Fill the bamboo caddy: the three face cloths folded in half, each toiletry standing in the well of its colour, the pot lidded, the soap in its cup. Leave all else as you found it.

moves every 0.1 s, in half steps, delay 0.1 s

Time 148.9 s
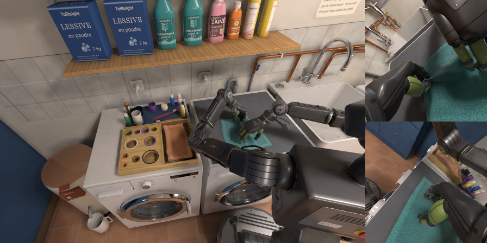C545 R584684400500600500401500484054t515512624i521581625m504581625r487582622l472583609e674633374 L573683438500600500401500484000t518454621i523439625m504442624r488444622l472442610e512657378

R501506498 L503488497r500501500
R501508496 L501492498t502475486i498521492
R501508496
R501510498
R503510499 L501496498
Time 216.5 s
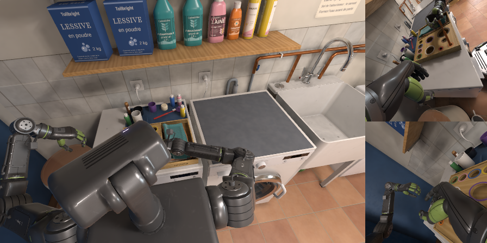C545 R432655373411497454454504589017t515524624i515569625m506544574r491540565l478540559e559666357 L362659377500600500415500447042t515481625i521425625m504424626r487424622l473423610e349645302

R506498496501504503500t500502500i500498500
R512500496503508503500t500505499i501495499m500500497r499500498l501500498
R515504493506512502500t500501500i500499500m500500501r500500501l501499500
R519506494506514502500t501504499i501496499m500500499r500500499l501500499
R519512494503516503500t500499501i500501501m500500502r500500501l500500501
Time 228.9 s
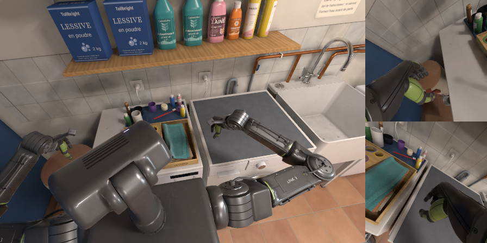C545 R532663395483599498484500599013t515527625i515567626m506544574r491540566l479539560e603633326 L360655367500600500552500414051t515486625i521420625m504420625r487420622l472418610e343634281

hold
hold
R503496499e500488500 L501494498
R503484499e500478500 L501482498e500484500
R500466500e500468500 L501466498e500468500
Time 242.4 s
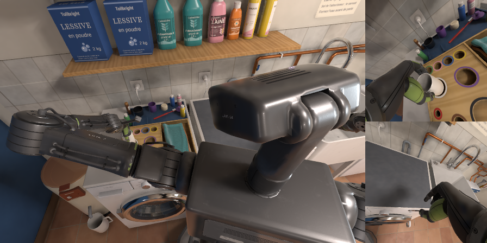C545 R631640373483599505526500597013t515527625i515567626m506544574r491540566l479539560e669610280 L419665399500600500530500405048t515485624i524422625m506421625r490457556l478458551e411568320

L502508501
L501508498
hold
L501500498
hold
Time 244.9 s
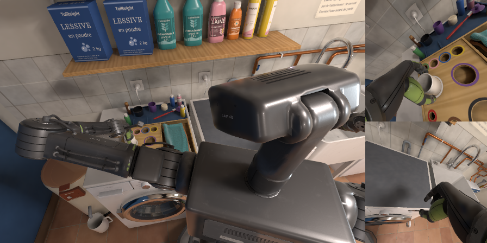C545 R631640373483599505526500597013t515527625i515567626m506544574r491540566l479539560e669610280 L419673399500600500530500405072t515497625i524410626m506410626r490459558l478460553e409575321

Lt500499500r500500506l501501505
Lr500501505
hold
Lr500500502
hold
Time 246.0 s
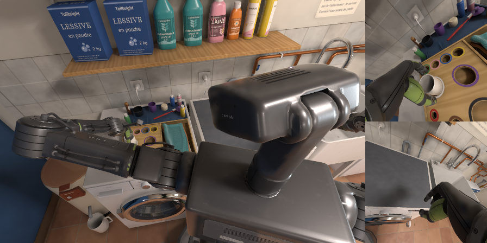C545 R631640373483599505526500597013t515527625i515567626m506544574r491540566l479539560e669610280 L419668399500600500530500405073t515497625i524409626m506409626r490460566l479461559e411570320

L498458512t501500500i500501500m500501500r500500501l500500501
L494456530501500504500t500493500i500504500m500504500r500500499l500500499
L491466542502500507500t500499500m500503500r500500501l500500501
L493482544502500507500t500493500i500503500m500504500r500500499l500500499
L490494545500500506500t500499500i500503500m500503500r500500501l500500501
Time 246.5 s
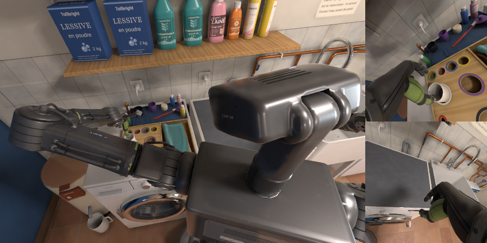C545 R632640372483599505526500597013t515527625i515567626m506544574r491540566l479539560e669610280 L418659405496600501530502404063t515491625i524414626m506413625r490460565l479461559e413566322

L485498548500502506500t500495500i500503500m500503500r500500499l501500500
L484498551502502507500t499500500i500503500m500503500r500500501l500500501
L481496553502500507500t500494500i500503500m500504500r500500499l500500499
L480496555502500507500t500499500r500500501l500500501
L480498555502502507500t500494499i500503499m500503499r500500499l500500499e494544530
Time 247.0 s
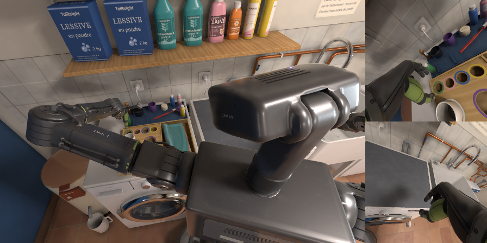C545 R631640373483599505526500597013t515527625i515567626m506544574r491540566l479539560e669610280 L414658421490599501529504404053t515486625i524418626m506418625r490460565l478461559e411577332

L480498556501502509500t500501500i500501500m501500500r500500501l501500500e494556530
L482498557501502509500t500495499i500503500m500503500r500500499e491576524
L483498553502502507500t500501500r500500501e489614517
L486498546502500507500t500495500m500502500r500499500e498654512
L488498545502500505500t500501500i501500500r500500501e517654523
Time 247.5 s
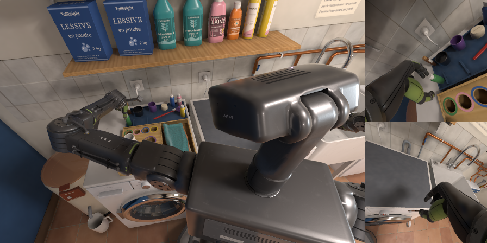C545 R631640373483599505526500597013t515527625i515567626m506544574r491540566l479539560e669610280 L409658436483599501526506404046t515483624i523422625m506422625r490460566l479461559e409604338

L490500552502502507500i500501500e536618547
L493496561501502509500m500501500
L493496566501502509500
L492496565504502508500m499500500
L490498562504502508500i500501500m500501500
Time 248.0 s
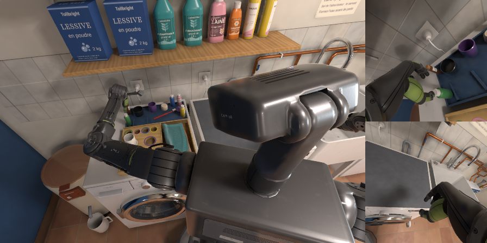C545 R631640373484599505526500597013t515527625i515567626m506544574r491540566l479539560e669610280 L404659450479598501526507404046t515483624i524423625m506423625r490460566l479461559e418624351

L489498555503500510500m500501500
L490500545503500510500t500495500i500502500m500502500r500500499
L491502537504502508500t500499500i500501500m500501500r499500500
L491512524r499500500
L495522515i500499500r500500501
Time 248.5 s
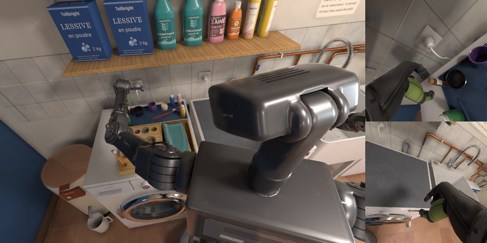C545 R631640373483599505526500597013t515527625i515567626m506544574r491540566l479539560e669610280 L401661465474596503524509403042t515481624i524424625m506424625r490460566l479461559e432626367

L495528509501500503500
L496530505
L499526504
L500518500r500500499
L501508498
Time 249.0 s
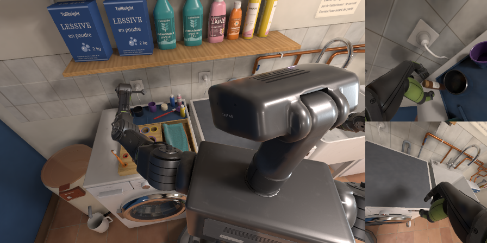C545 R631640373483599505526500597013t515527625i515567626m506544574r491540566l479539560e669610280 L400669468473596503524510403043t515482624i524424625m506424625r490460567l479461559e435627369

hold
hold
L504496495t500496500i500505500m500504500
L507496492t500490500i500511500m500511500
Lt500489500i500512500m500512500
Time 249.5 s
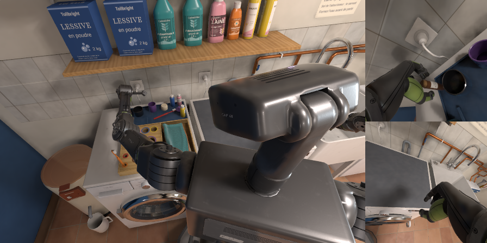C545 R631640373483599505526500597013t515527625i515567626m506544574r491540566l479539560e669610280 L401670468473596503524510403039t515481624i524426625m506426625r490460566l479461559e435628368

L502498494t500489500i500512500m500512500
Lt500492500i500505500m500505500
Lt500502500m500501500
Lt500498499i500501499m500502498
Lt500493497i499503498m500505497r500500497l500500498
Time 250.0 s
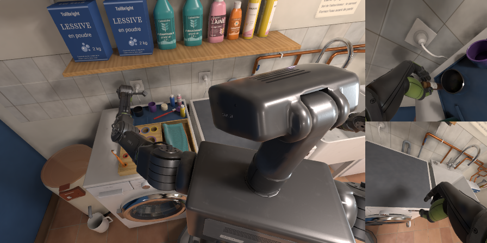C545 R631640373483599505526500597013t515527625i515567626m506544574r491540566l479539560e669610280 L401670467472596503524510404019t515472625i524438625m506436626r490460566l479461559e434628368

Lt501488496i499505498m500506497
Lr500500497l501500497
Lt500491498m500507498r500500497
Lm500508497r500500497l501499497
Lt499492498r500500497
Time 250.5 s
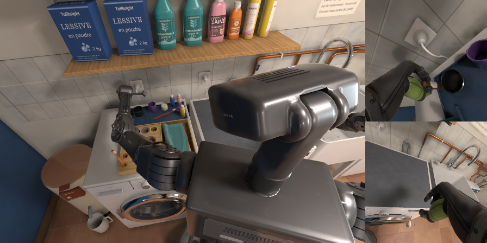C545 R631640373483599505526500597013t515527625i515567626m506544574r491540566l479539560e669610280 L401670467473596503524510404014t516468623i523442624m507436625r490460562l479461556e434628368

Lt499491498i500502500m499509497r500500497l500500498
Lr500499497l500500498
L499496497e496490501
Le488480498
Lt498490497i500502500m500510497r499499498l500499499e487478500
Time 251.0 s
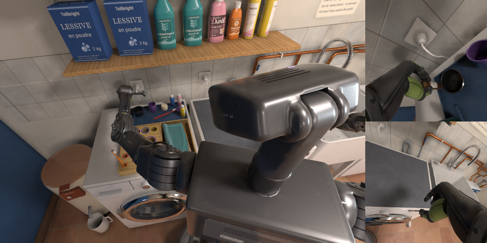C545 R631640373483599505526500597013t515527625i515567626m506544574r491540566l479539560e669609280 L401670467472596503524510403013t516469624i523444624m506437625r491460558l479460553e433626367

L501496498e491480501
Le491478501
Lr500498499l500499499
L501494498e494480498
Le494476500
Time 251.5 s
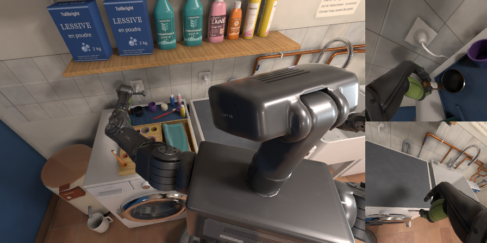C545 R631640373483599505526500597013t515527625i515567626m506544574r491540566l479539560e669610280 L401670467473596503524510403013t516469624i523445624m506437626r490458556l478459551e430621367

hold
hold
hold
L501488496
L501480496
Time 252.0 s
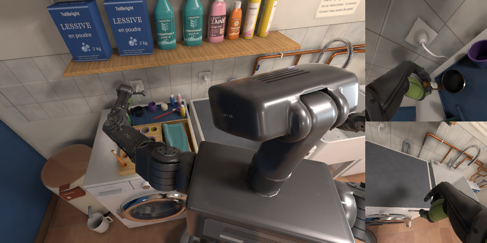C545 R631640373483599505526500597013t515527625i515567626m506544574r491540566l479539560e669610280 L401670467473596503524510404013t516469624i523445624m506437626r490457556l478458551e429619367

L499472496
L501468492
L506464483
L509466474500502500500e472482473
L517468464e465478462
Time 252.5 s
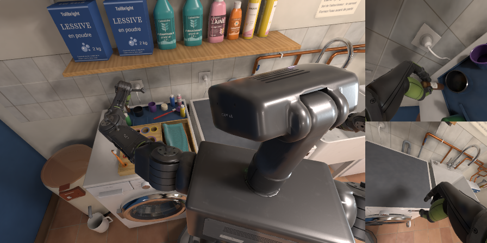C545 R631640373483599505526500597013t515527625i515567626m506544574r491540566l479539560e669610280 L402662465473596503524510403013t516469624i523445624m506437626r490457556l478458551e425615363

L526470456500504500500
L543476458500506500500
L555480465501506498500
L561486467501506498500
L560490462498506499500
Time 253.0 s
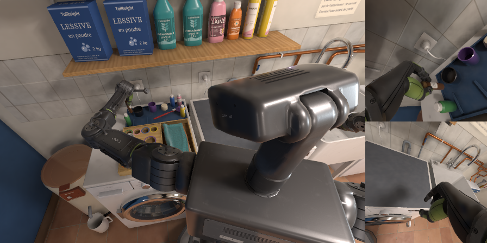C545 R631640373483599505526500597013t515527625i515567626m506544574r491540566l479539560e669610280 L412656455473596506519511403013t516469624i523445624m506437626r490457556l478458551e416611353

L554494456498508499500
L546496449501510498500
L542498443501510498500
L540498442498508499500
L534498440498508499500
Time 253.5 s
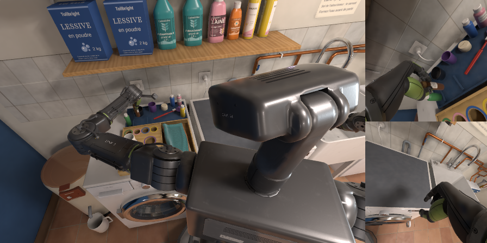C545 R631640373483599505526500597013t515527625i515567626m506544574r491540566l479539560e669610280 L426656441473596508511511401013t516469624i523445624m506437626r490457556l478458551e411605343

L529498438499510497500t498491497m500511495
L525498437499510497500
L523498436500510500500
L522498433500510500500
L520498433498512499500
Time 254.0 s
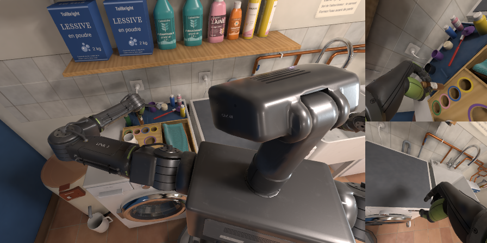C545 R631640373483599505526500597013t515527625i515567626m506544574r491540566l479539560e669610280 L433656425474596510502511401013t515470624i523445624m507438626r490457556l478458551e407594331

L518498432498512499500
L518498432501510498500e496464447
L516500431501510498500
L514500433500510500500
L512502432498510499500
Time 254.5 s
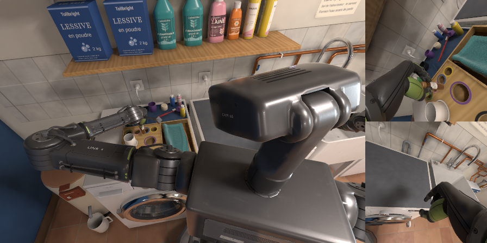C545 R631640373483598505526500597013t515527625i515567626m506544574r491540566l479539560e669609280 L438656406475596513492511401013t515470624i523445624m507438626r490457556l478458551e406584317

L507500432498510499500
L498502434500510500500
L492506433500508500500
L485508435498508499500
L479508439498508499500
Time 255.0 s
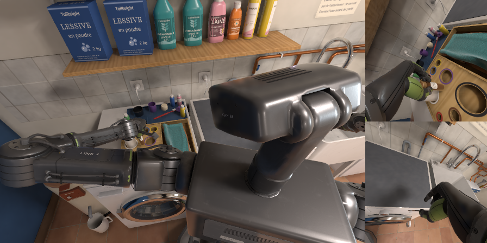C545 R631640373483598505526500597013t515527625i515567626m506544574r491540566l479539560e669609280 L438658388476596515483511402013t515470624i523445624m507438626r490457556l478458551e410574301

L480508448500508500500
L483510458500506500500
L482510466498506499500t500489498
L484508475498506499500
L486508480500504500500
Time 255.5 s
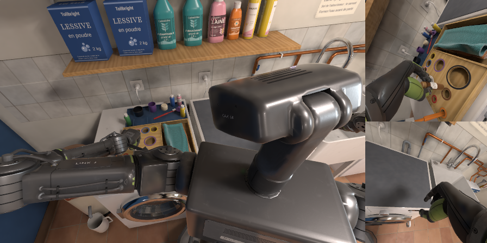C545 R631640372483598505526500597013t515527625i515567626m506544574r491540566l479539560e669609280 L433660376477596516477510403013t515470624i523445624m507438626r490457556l478458551e414571290

L490506488500504500500
L494502494
hold
L500500500
hold
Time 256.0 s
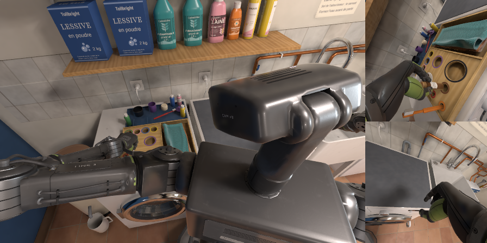C545 R631640372483598505526500597013t515527625i515567626m506544574r491540566l479539560e669609280 L431662373478596516474510404013t515470625i523445624m507438626r490457556l478458551e414571288

Lt500491497m499509496
L502498501497500501500
L502500501494500500500
L504502501489500500500t499490497m499510496
L503502503489500500500t499489497
L503502503491498501500t499488497i500501499m499511496
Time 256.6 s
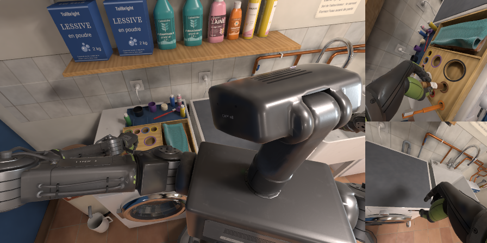C545 R631640372483599505526500597013t515527625i515567626m506544574r491540566l479539560e669609280 L431662373478597512474506404013t516470624i523445624m507438625r490457556l478458551e414568292

L502500501494498500500
L503500499496500501500
hold
hold
hold
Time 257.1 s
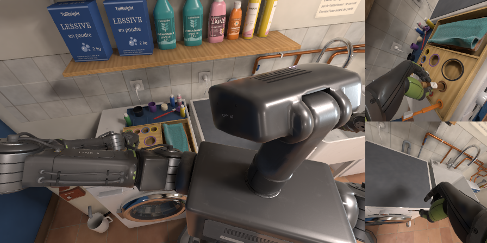C545 R631640372483599505526500597013t515527625i515567626m506544574r491540566l479539560e669609280 L432663374477597506475500403013t516469624i523446623m506438626r490457556l478458551e414564297

L500498500
hold
L499498502
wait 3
L502500501
hold
L503502499
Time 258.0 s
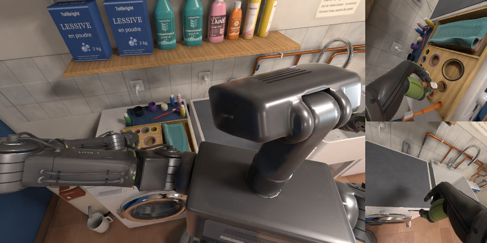C545 R631640372483598505526500597013t515527625i515567626m506544574r491540566l479539560e669609280 L432663374477597506475500403013t516469624i523446623m506438626r490457556l478458551e414565297

L503506499
L500510500
L500510500
L500506500
hold
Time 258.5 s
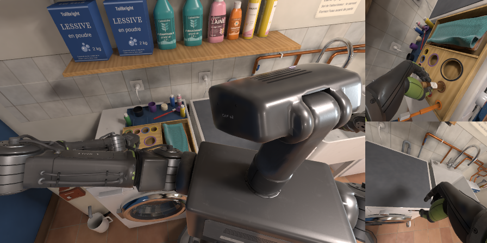C545 R631640372483598505526500597013t515527625i515567626m506544574r491540566l479539560e669609280 L432665374477597506475500403013t516469624i523446623m506438626r490457556l478458551e413567298

hold
hold
L502504501i500499501m499511495
L502510501
L500512500t498489497i500501500
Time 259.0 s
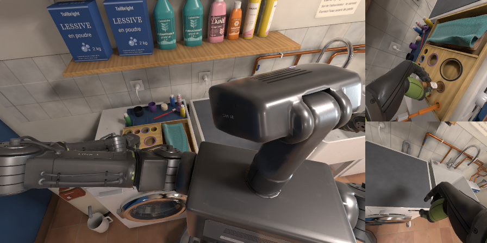C545 R632640372483598505526500597013t515527625i515567626m506544574r491540566l479539560e669609280 L432667374477597506475500403013t516469624i523445624m506438626r490457556l478458551e412569298

L501512498
L501512498
L500510500
L500506500
L502504501
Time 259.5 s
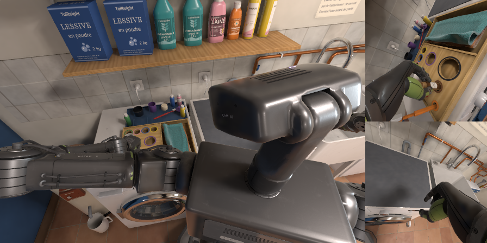C545 R631640372483598505526500597013t515527625i515567626m506544574r491540566l479539560e669609280 L432670374477597506475500403012t516469624i523446624m505438626r490457556l478458551e411572298

hold
hold
hold
Lt499495499m500505498
Lt500499500m500501500
Lt500502500i500498500m500498500
